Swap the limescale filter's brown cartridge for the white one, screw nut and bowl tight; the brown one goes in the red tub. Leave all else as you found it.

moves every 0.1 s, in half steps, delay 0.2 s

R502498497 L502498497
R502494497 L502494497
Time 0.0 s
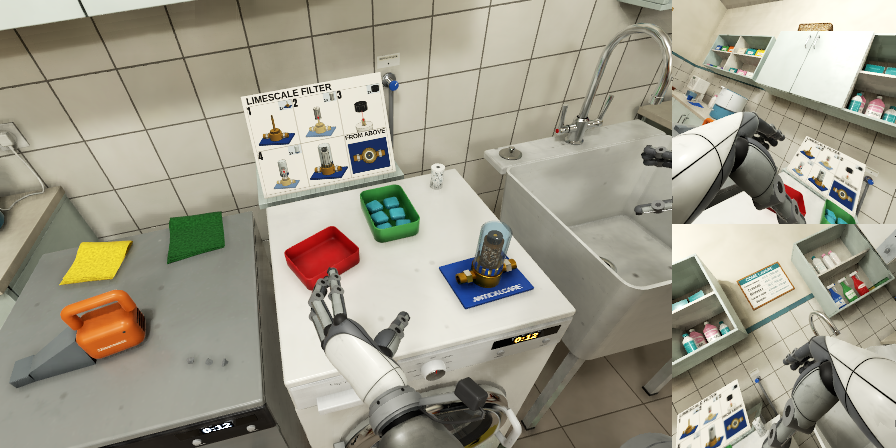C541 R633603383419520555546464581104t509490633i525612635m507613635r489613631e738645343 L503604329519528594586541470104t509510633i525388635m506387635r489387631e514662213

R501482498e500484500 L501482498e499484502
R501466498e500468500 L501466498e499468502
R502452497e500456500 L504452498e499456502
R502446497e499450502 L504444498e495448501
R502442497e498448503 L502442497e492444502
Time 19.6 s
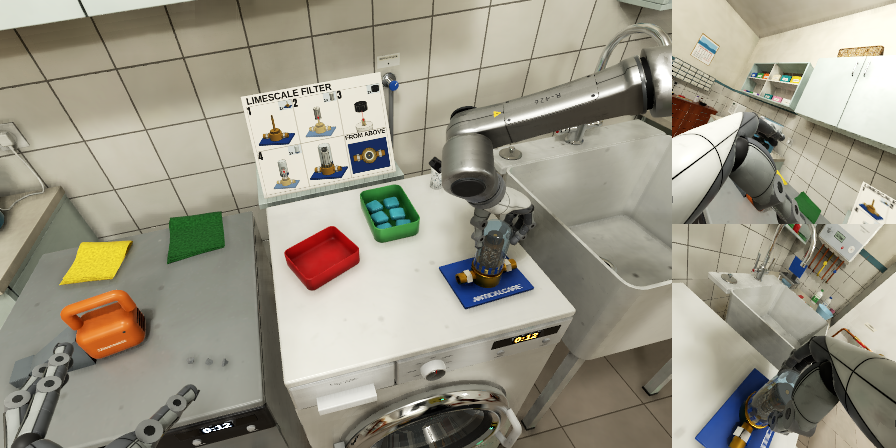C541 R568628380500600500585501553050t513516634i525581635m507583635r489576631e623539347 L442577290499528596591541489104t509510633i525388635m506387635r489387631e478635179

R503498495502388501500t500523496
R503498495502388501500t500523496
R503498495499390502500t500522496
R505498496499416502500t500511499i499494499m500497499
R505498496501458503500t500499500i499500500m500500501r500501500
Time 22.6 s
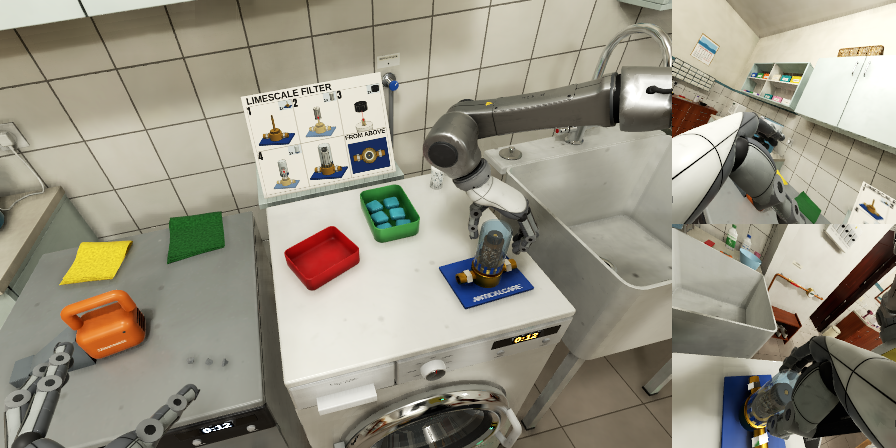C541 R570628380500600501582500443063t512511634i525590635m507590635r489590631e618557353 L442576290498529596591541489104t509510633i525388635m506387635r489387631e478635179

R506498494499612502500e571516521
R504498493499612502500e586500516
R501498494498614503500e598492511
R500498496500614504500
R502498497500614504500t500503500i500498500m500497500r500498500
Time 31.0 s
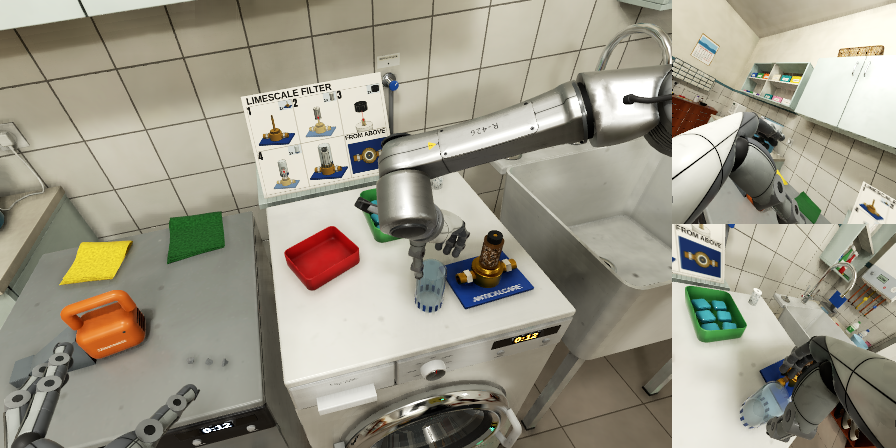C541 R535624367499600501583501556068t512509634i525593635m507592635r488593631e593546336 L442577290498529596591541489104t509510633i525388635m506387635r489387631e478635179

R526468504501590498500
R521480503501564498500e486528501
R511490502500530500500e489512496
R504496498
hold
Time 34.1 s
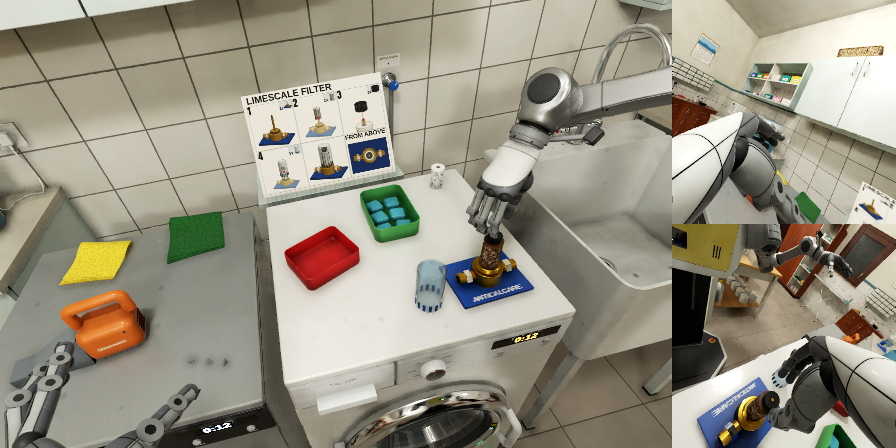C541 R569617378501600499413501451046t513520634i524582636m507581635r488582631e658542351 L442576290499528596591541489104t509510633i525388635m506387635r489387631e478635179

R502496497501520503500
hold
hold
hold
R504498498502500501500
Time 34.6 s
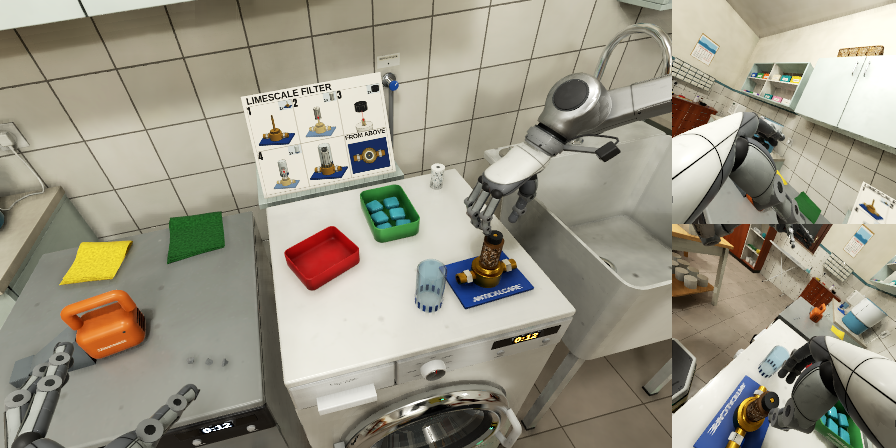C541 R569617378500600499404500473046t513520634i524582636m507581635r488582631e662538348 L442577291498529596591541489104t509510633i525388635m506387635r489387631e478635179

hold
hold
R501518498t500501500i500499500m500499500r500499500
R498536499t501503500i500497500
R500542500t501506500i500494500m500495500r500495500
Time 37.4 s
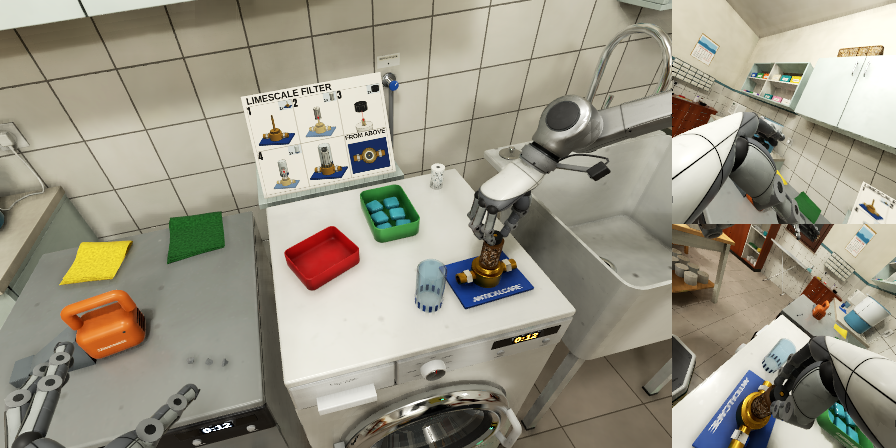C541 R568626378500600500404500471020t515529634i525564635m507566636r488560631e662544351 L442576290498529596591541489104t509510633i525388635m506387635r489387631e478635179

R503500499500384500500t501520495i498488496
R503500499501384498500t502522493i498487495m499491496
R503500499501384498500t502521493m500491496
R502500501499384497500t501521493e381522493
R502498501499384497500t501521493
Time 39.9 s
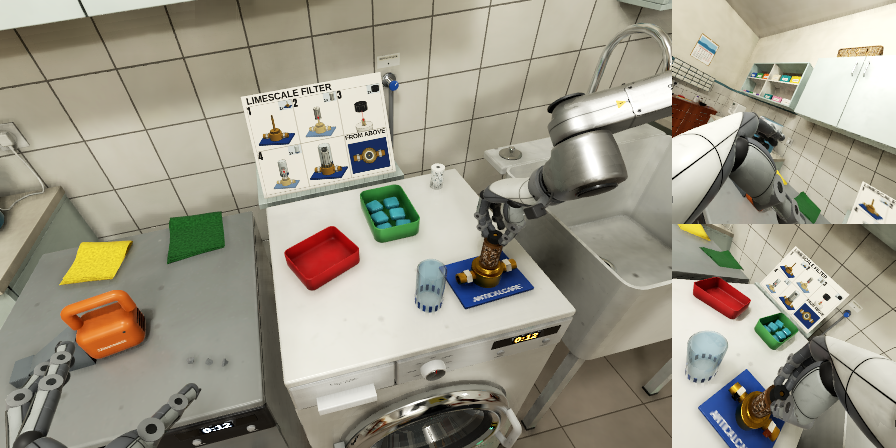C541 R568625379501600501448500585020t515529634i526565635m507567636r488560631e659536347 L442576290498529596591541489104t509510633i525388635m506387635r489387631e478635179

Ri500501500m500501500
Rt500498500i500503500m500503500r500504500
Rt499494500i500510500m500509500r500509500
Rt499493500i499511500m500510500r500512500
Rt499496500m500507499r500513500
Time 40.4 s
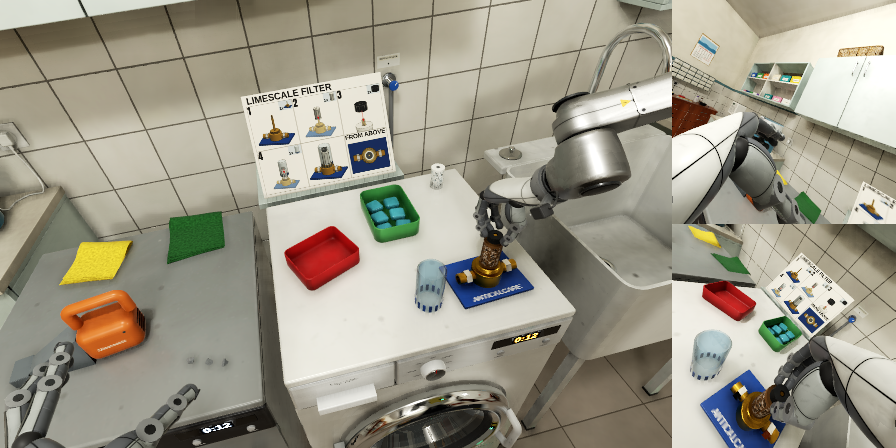C541 R568625379500600500447500585026t515527634i526568635m507570636r488563631e659536347 L442576290498529596591541489104t509510633i525388635m506387635r489387631e478635179

Rt500499500m500502499r500509500
Rt500502500
hold
hold
hold
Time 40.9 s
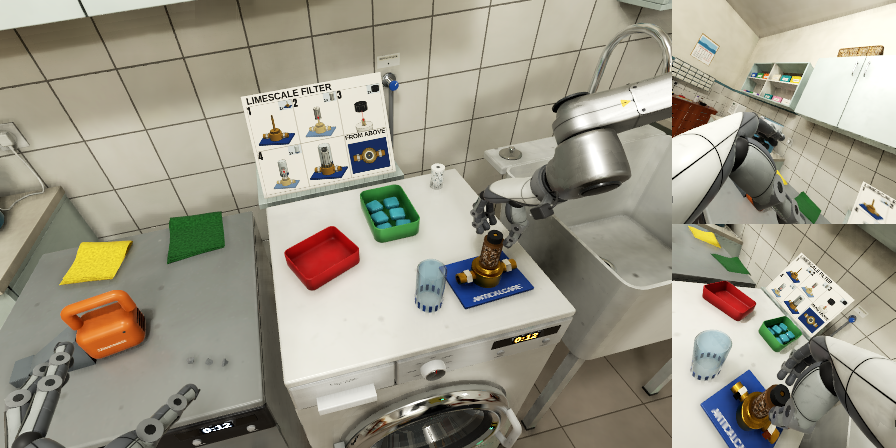C541 R568625379500600500447500585038t514523634i525578635m507578635r488578631e659536347 L442576290498529596591541489104t509510633i525388635m506387635r489387631e478635179

R503498499500516500500
R503500499500560500500
R503500499500598500500
R500496500503612499500e382474488
R502496501501616498500
R504498500501616498500
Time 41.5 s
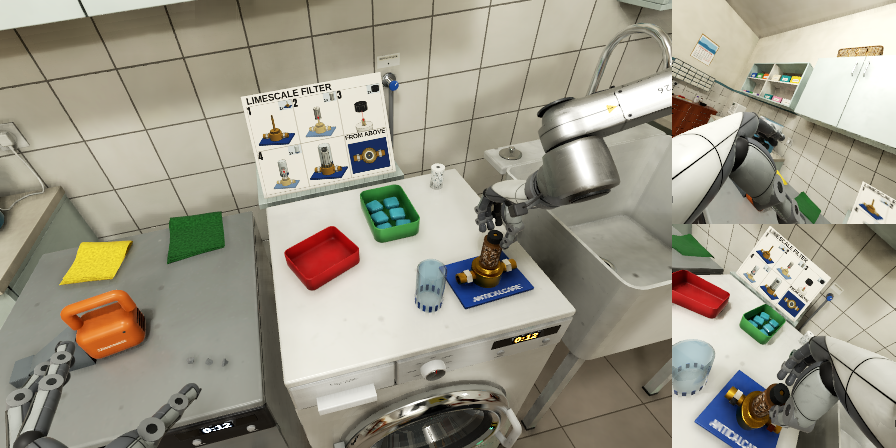C541 R568626379499600499492501600038t514524634i525578635m507578635r488578631e644532346 L442576290498529596591541489104t509510633i525388635m506387635r489387631e478635179

R505500499501616498500e398522496
R505500499501616498500
R504498498499616497500
R505498496499616497500
R505500496499616497500
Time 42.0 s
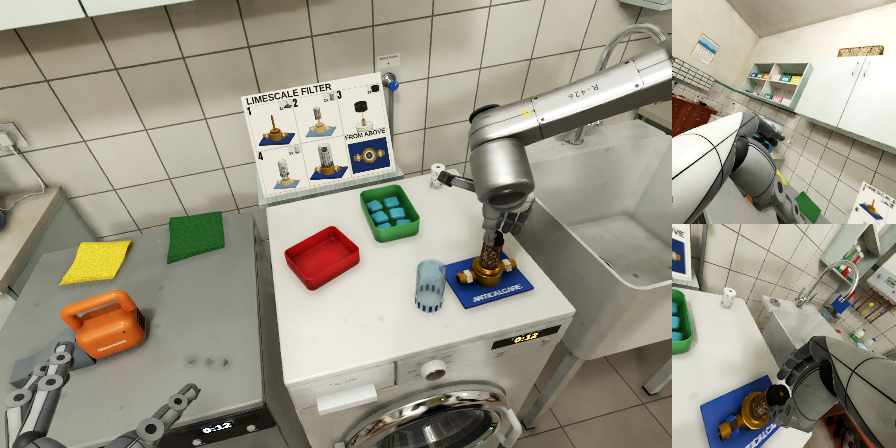C541 R569625380499600500582501557038t514524634i525578635m507578635r488578631e621538346 L442577290498529596591541489104t509510633i525388635m506387635r489387631e477635179

R505500496500616500500e470560519
R504500498500616500500
R505500496500616500500
R505500496498616499500
R505500496497616501500e539540525
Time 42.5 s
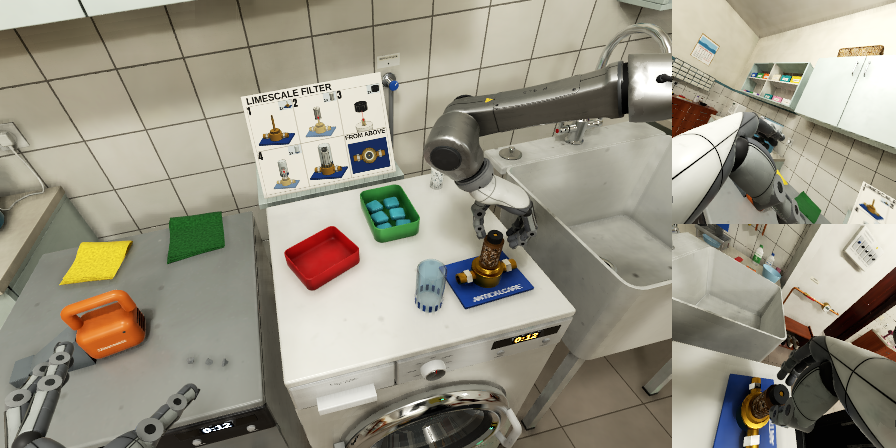C541 R569625379500600500591500458038t514524634i525578635m507578635r488578631e616552351 L442577290498529596591541489104t509510633i525388635m506387635r489387631e478635179

R505500496499616502500
R502498497501616503500
R502498497499616502500
R502498497499616502500
R502496497498618503500e609474500
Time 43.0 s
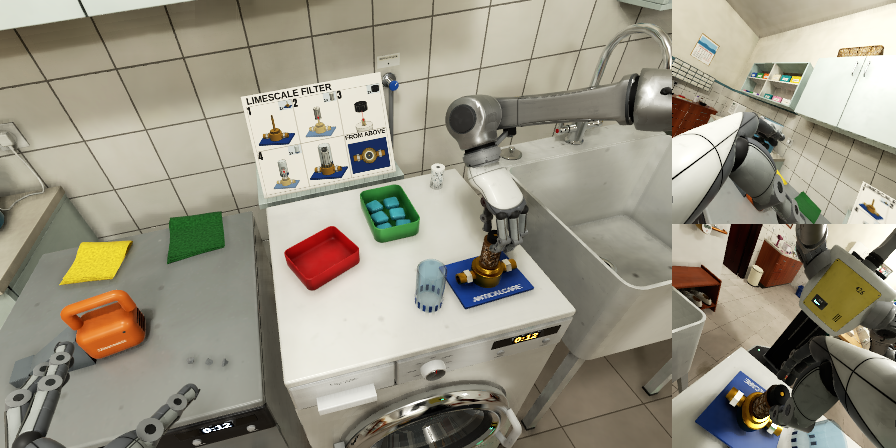C541 R569626379501600501510501401038t514524634i525578635m507578635r488578631e632557357 L442576290499529596591541489104t509510633i525388635m506387635r489387631e478635179

R502496497500618504500
R502496497500618504500t500503500i500498500m500498500r500497500
R499496497501616503500t501505500i500495500m500496500r500495500
R501496498500598504500m500496500
R501496498500556504500t501504500i500495500m500496500r500495500
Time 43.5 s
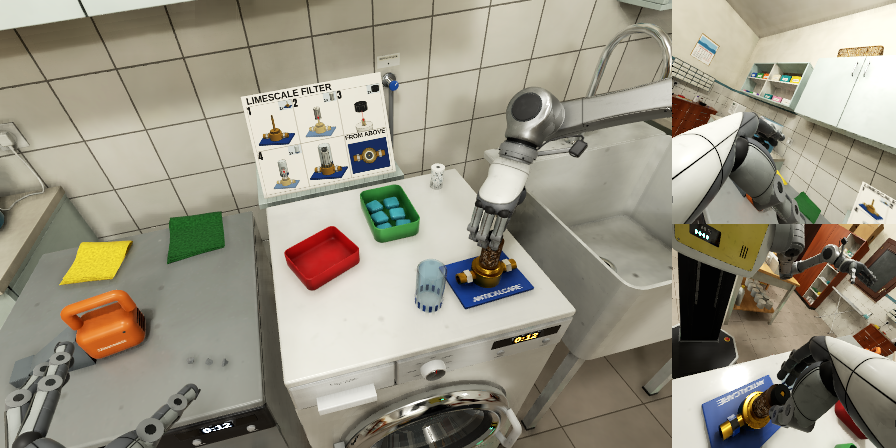C541 R569626378501600500419501441036t514525634i525577635m507577635r488577631e658547353 L442576290499528596591541489104t509510633i525388635m506387635r489387631e478635179

Rt501504500i500495500m500496500r500495500
R503498499501504503500i500495500m500496500r500495500
Rt500499500i500495500m500496500r500495500
Ri500495500m500496500r500495500
Ri500495500m500495500r500495500
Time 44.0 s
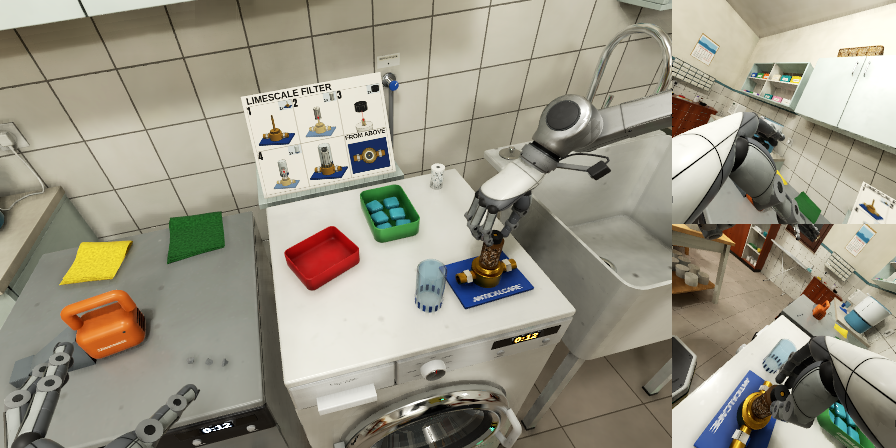C541 R569625378500600499404500473024t515530634i525569635m507570635r488569631e663544351 L442577291499529596591541489104t509510633i525388635m506387635r489387631e478635179

Rt500499500i500495500m500501500r500495500
Rt500503499i500498499m500499499r500497500
R503500499500482500500t501510498i499496498m500498499
R504500498501440498500t501513497i499494498m500496499
R503500499501402498500t501512498i499493498e432546529
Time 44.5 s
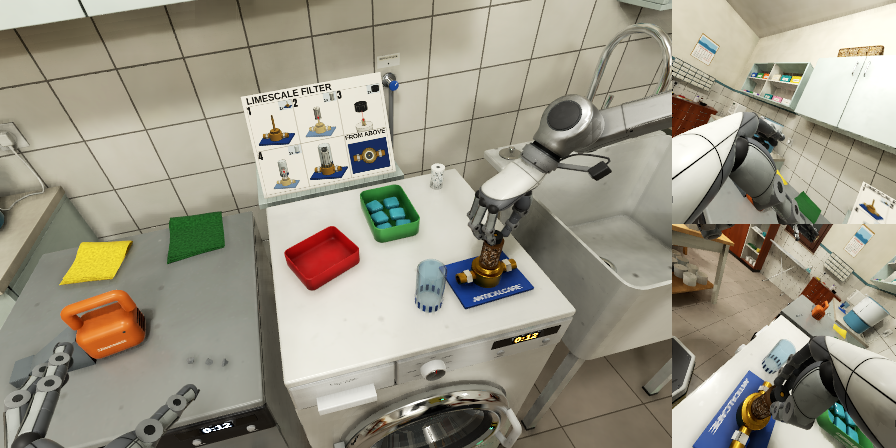C541 R569625378499600500404499472022t515529634i525565636m507569635r488562631e662545351 L442577290498529596591541489104t509510633i525388635m506387635r489387631e478635179

R503500499500386500500t501513497i499492497m500496498
R503498499500384500500t501514496i498491497m500495498
R503498499500384500500t501515496
R501498498499384497500t501515496
R501498498499384497500t500514496e382518491
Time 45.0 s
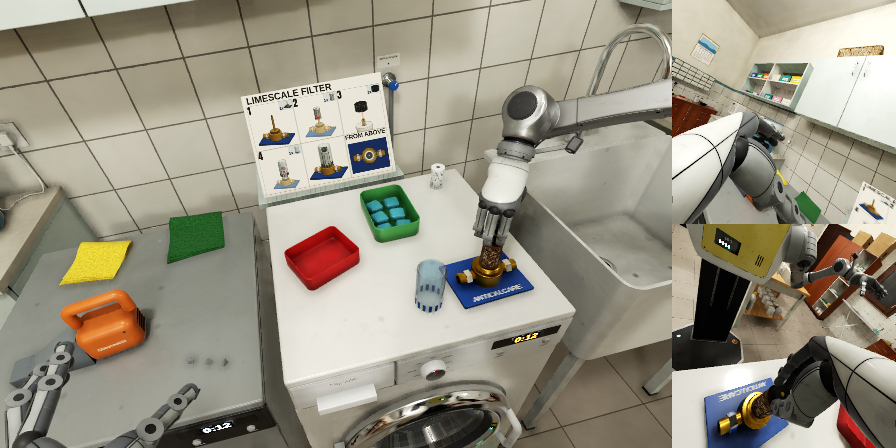C541 R570625378499600500461500408018t516532634i525564635m507568635r488562631e642556357 L442577290498529596591541489104t509510633i525388635m506387635r489387631e478635179

R499498497502384497500t500514496
R499498497502384497500t500514496
R499498497501382498500t500515496
R499498497501382498500t500515496e445464472
R499498497501384498500t500515496
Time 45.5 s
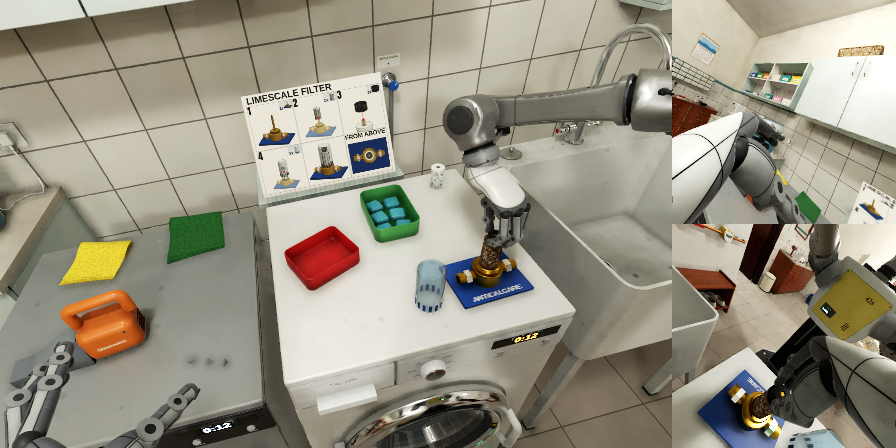C541 R570625379499600500559500419018t515531634i525564635m507568635r488562631e619556353 L442577290498529596591541489104t509510633i525388635m506387635r489387631e478635179

R500498496502384497500t500515496
R500498496501382498500t500515496
R500498496501382498500t500515496i499492497e516438477
R500498496500384500500t500515496
R501498494500384500500t500515495
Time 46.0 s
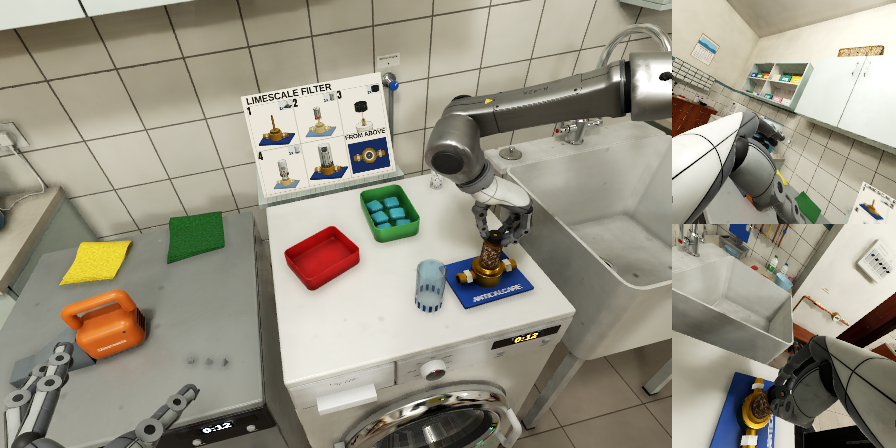C541 R569625380500600499599500511018t515531634i525564635m507568635r488562631e618542347 L442577290498528596591541489104t509510633i525388635m506387635r489387631e478635179

R503498495500382500500t500515495
R503498495502382501500t500515495e576462494
R503498495502384501500t499515496
R503498495500384500500t499515496
R505498496499384502500t499514496
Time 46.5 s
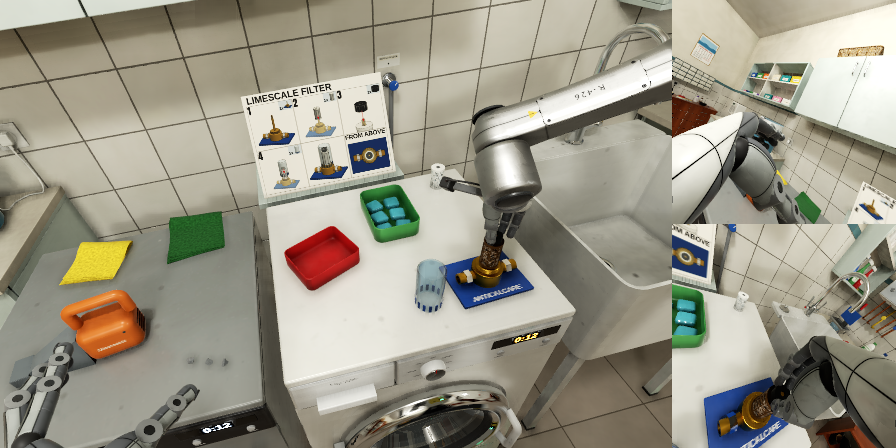C541 R568625379500600500540500591018t515532633i525564635m507568635r488562631e635532345 L442577290499528596591541489104t509510633i525388635m506387635r489387631e478635179

R505498496499386502500t499514496e618524509
R505498496501402503500t499509498i499495499m500497499
R506498497501442503500t500501500i500499500m500499500
R505498499t500499500i500501500m500501500r500501500
hold
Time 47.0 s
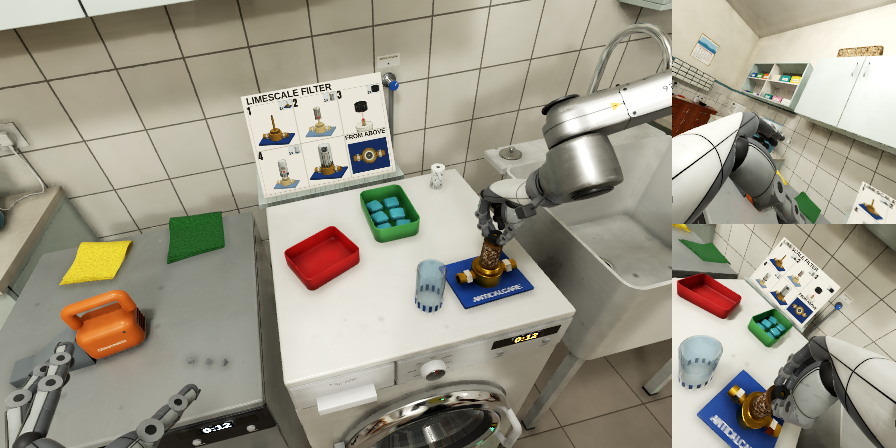C541 R568625379501600501450500587019t515531634i525564635m507568635r488562631e659537347 L442576290498528596591541489104t509510633i525388635m506387635r489387631e477635179

Rt500499500m500501500r500502500
Rt500499500i500501500m500501500r500502500
Rt499496500i500504500m500504500r500505500
Rt499492500i499512500m500507500r500510500
Rt499494500i499514499m500507500r500513500
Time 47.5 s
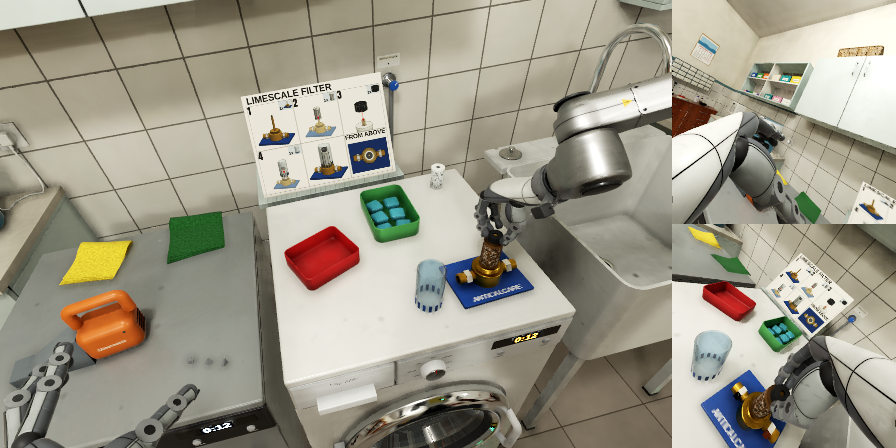C541 R568625379500600500447500585023t515529634i525567635m507570635r488564631e660537348 L442576290498529596591541489104t509510633i525388635m506387635r489387631e477635179

Rt500497500i500508500
Rt500501500i500501500r500506500
hold
hold
hold
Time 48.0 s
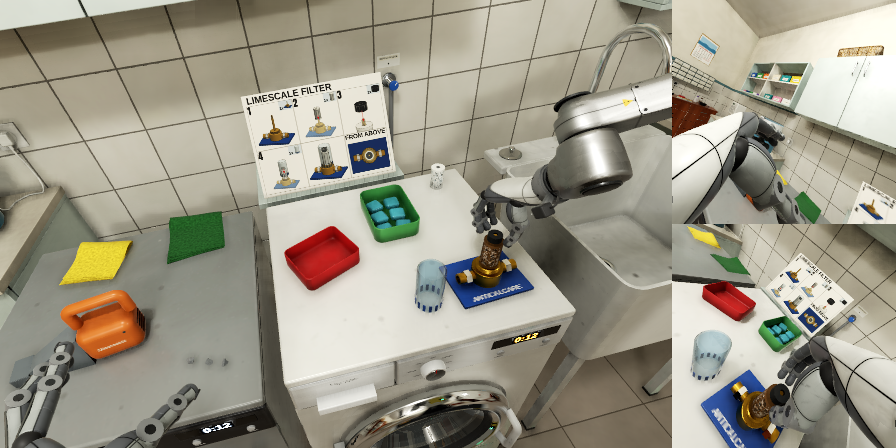C541 R568625379500600500447500585038t514523634i525578635m507578635r488578631e660537348 L442576290498529596591541489104t509510633i525388635m506387635r489387631e477635179

hold
R501498498500524500500
R503498499500568500500
R500498500500602500500e392466490
R499498502501614498500
R502498501502616497500
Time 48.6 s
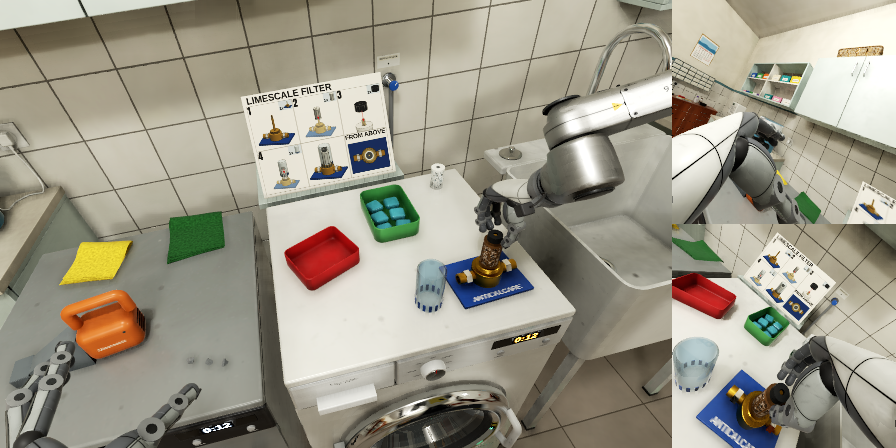C541 R568625379499600499485501599037t514524634i525577635m507578635r488578631e649533346 L442576290498529596591541489104t509510633i525388635m506387635r489387631e478635179

R504500500502618497500
R504498500501618498500e398524496
R504500500501616498500
R504498498501616498500
R504500498499616497500
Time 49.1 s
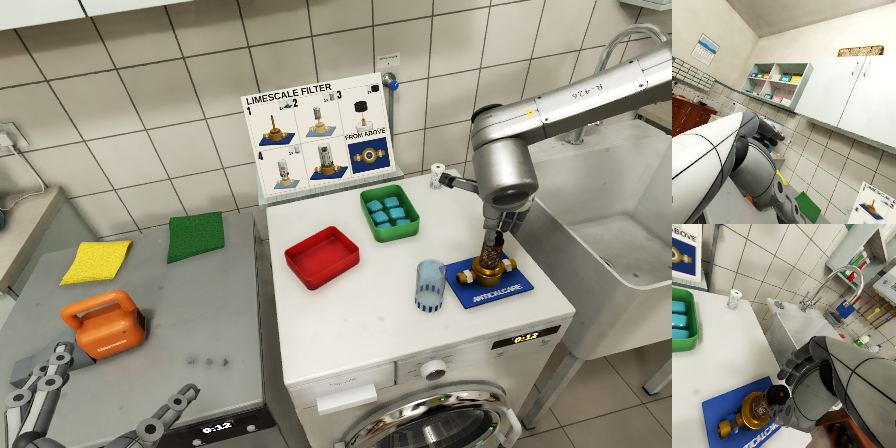C541 R569625380499600500578500562037t514524634i525577635m507578635r488578631e624536346 L442577290498529596591541489104t509510633i525388635m506387635r489387631e477635179

R505500499498616499500
R505500499500616500500
R505500496500616500500e488558521
R505500496500616500500
R504500498500616500500
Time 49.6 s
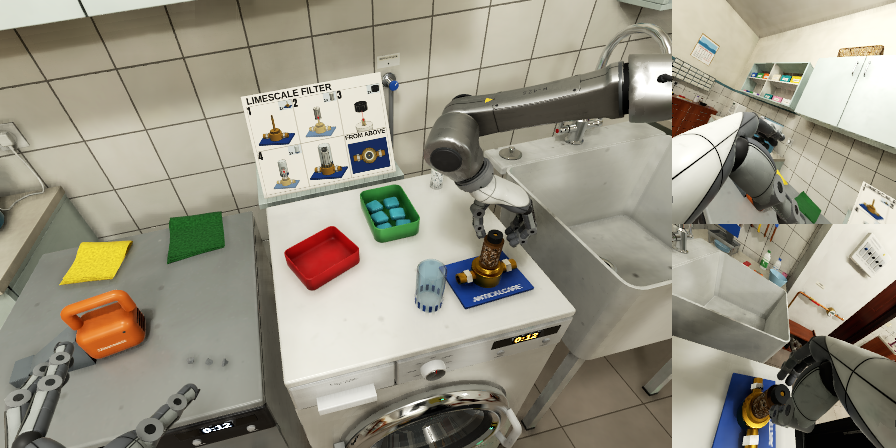C541 R569625379500600500593500464037t514524634i525577635m507578635r488578631e615551350 L442576290498529596591541489104t509510633i525388635m506387635r489387631e478635179

R504500498500616500500
R505500496499616502500
R505500496499616502500e583512521
R505498496499616502500
R503498495498616503500e605482506
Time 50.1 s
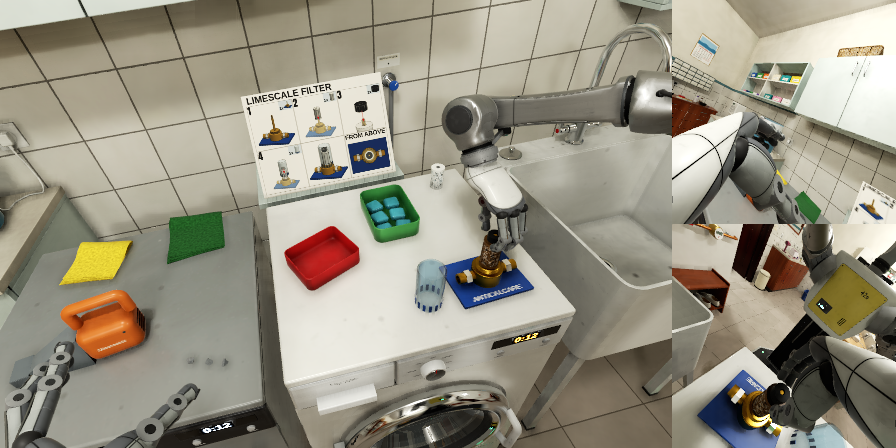C541 R569626379501600501516501401037t514524634i525577635m507578635r488578631e628559356 L442577290499529596591541489104t509510633i525388635m506387635r489387631e478635179

R502498497500618504500
R502496497500618504500
R502496497500618504500t500503500i500497500m500497500r500497500
R502496497500616504500t501504500i500496500m500495500r500495500
R501496498500592504500t501504500i500496500
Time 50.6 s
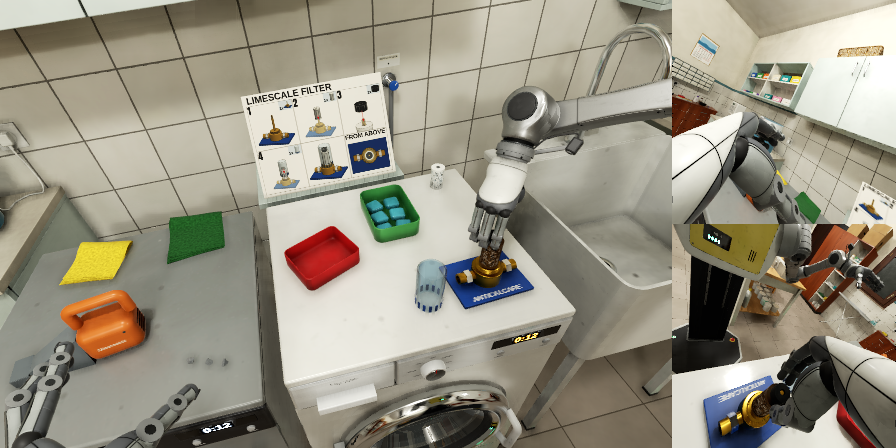C541 R569626379501600500423501436036t514525634i525577635m507577635r488578631e655551355 L442576290499528596591541489104t509510633i525388635m506387635r489387631e478635179

R501496498500548504500t501503500i500496500m500495500r500495500
R501498498t500503500i500496500m500495500r500495500
Rt500503500i500495500m500495500r500495500
Rt500500501i500495500m500495500r500495500
Rt500498500i500495500m500498500r500495500
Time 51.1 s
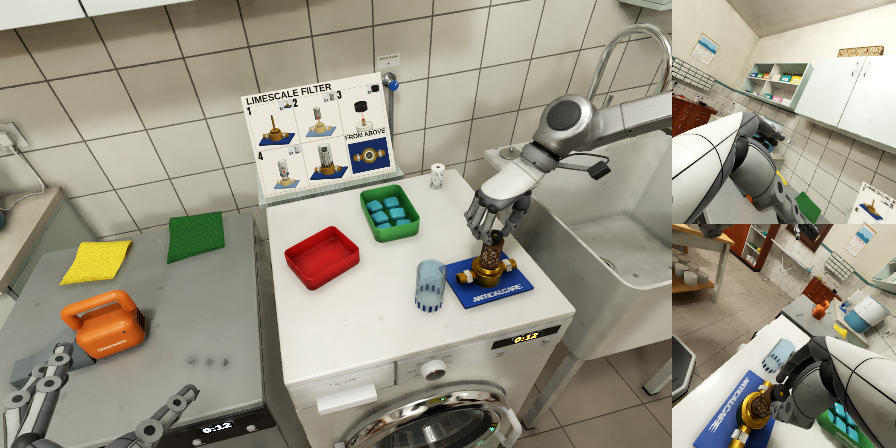C541 R569626379500600500404500473024t515529634i525570635m507569635r488570631e663545351 L442577290498529596591541489104t509510633i525388635m506387635r489387631e478635179

Rt500501500i500499500m500499500r500495500
Rt501507498i500497499m500498499
Rt501514497i499494498m500496498
Rt501510498i499496499
R504498498500476500500t500510498i499495498
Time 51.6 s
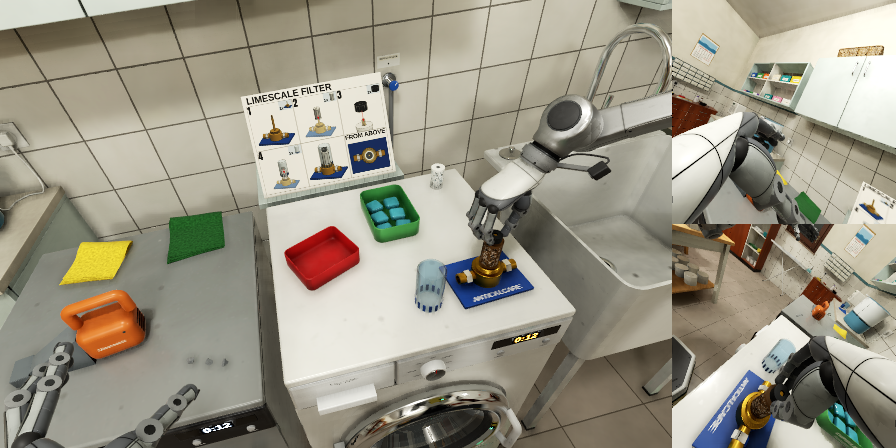C541 R569626379499600500404499473021t515530634i525567635m507568636r488563631e663545351 L442577290498529596591541489104t509510633i525388635m506387635r489387631e478635179

R504498498501432498500t500510497i499494498e456534523
R504500498500398500500t500510497m499495498
R503498499500386500500t500511497i499493498m499494498
R503498499500384500500t500513497i499493498
R503498499501384498500t500514496i499492497m500493498
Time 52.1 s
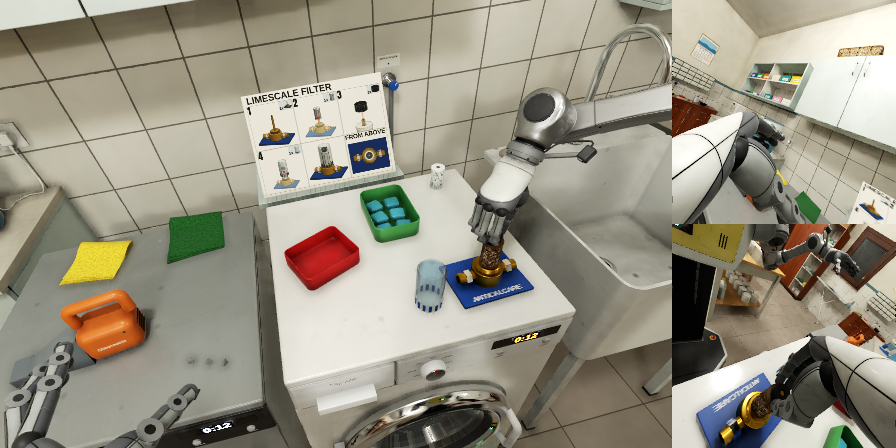C541 R569626379499600500438499422020t516532634i524567635m506569635r488563631e652554356 L442577291498529596591541489104t509510633i525388635m506387635r489387631e478635179

R503498499501384498500t500514496e378520498
R503498499502384497500t500515496i499491497m501492497r500499500
R501498498502384497500t500515496
R503498499502384497500t500515496i499492498
R503498499502384497500t500515496
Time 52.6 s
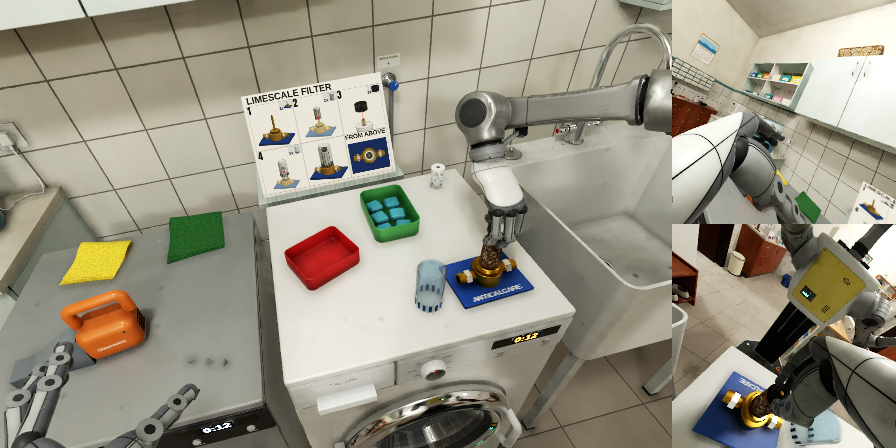C541 R569625379498600500526500404019t516532634i525566635m506568635r488563631e630559357 L442577290498529596591541489104t509510633i525388635m506387635r489387631e478635179

R501498498502384497500t500516496
R500498500502384497500t500516496e467448469
R500498500503384499500t500516496
R501498498503384499500t500516496
R503498499503384499500t500516496
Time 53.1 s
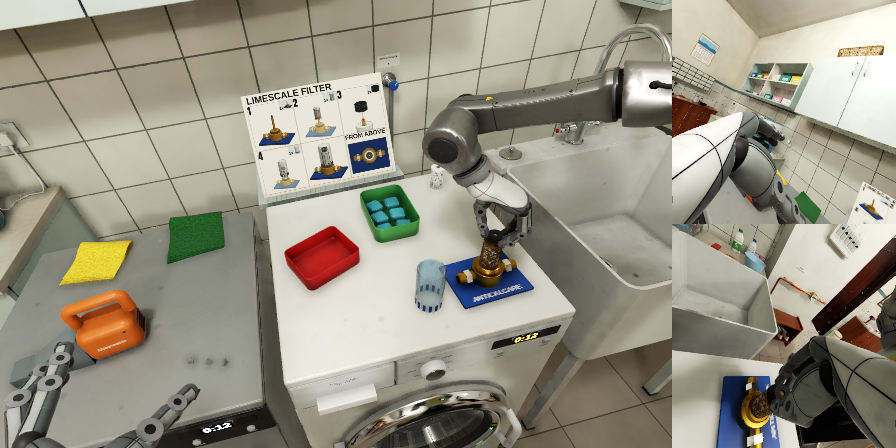C541 R569625379500600499599500484019t515532634i525566635m507568635r488562631e616548349 L442577290498529596591541489104t509510633i525388635m506387635r489387631e478635179

R501498498500384500500t500516495e536442482
R501498498500384500500t500516495
R501498498502382501500t500516495
R501498498502382501500t499516495
R502498497501384503500t499517495i499494498
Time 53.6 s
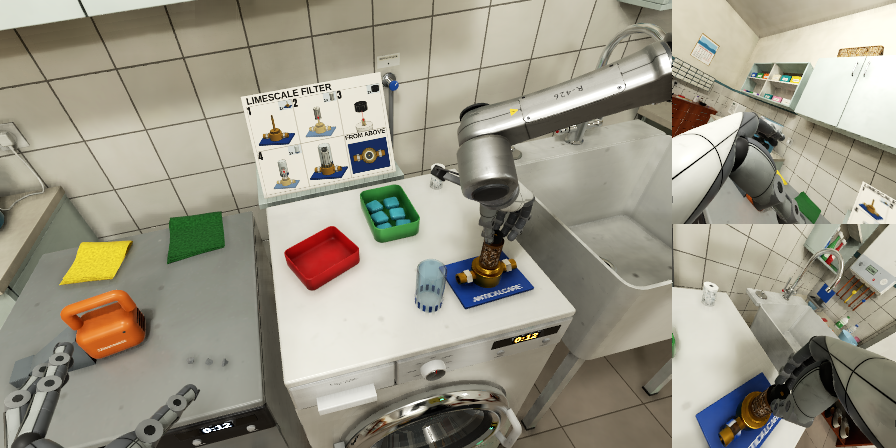C541 R568625380501600500564500577019t515531634i525565635m507568635r488562631e627535346 L442577290499528596591541489104t509510633i525388635m506387635r489387631e478635179

R502498497499384502500t499517495e605494504
R502498497499384502500t499517495
R503498495501386503500t499517495
R504498498501410503500t499508498i500497499m500497499
R504498498501452503500t500499500i500499500m500499500
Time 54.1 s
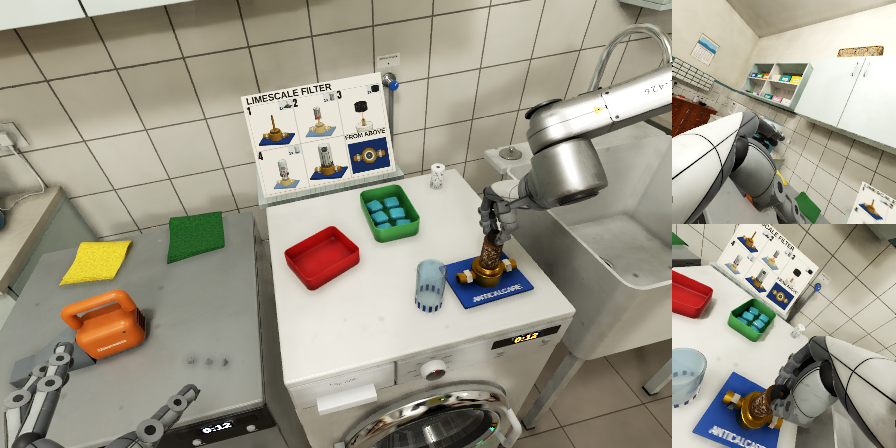C541 R568625379501600500466500594019t515531634i524565635m507568635r488562631e654535347 L442576290499528596591541489104t509510633i525388635m506387635r489387631e478635179

Ri499500500m500501500r500501500
Rt500499500i500501500
R503498499499498502500i500501500m500501500r500502500
Rt500499500i500502500m500501500r500502500
R504498498499500502500t499496500i500506500m500505500r500506500
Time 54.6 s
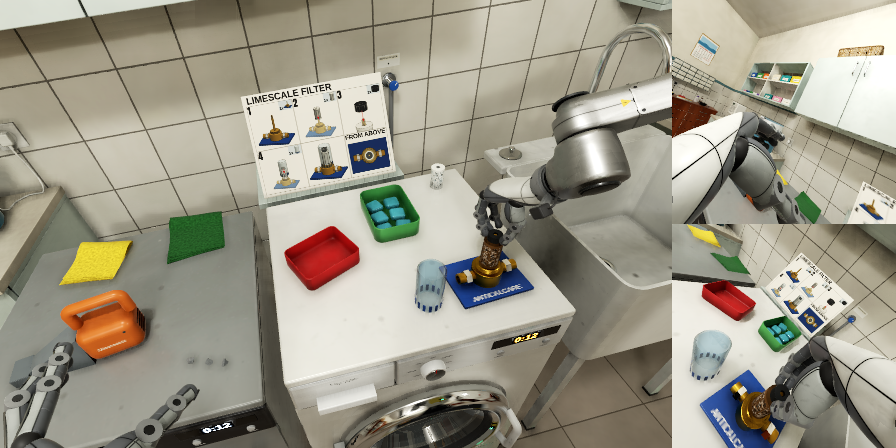C541 R568625379501600501447500585023t515529634i525567635m507569636r488563631e660538348 L442577290499528596591541489104t509510633i525388635m506387635r489387631e478635179

Rt499492500i500511500m500508500r500511500
Rt499494500i500510500r500513500
Rt500498500i500505500
hold
hold
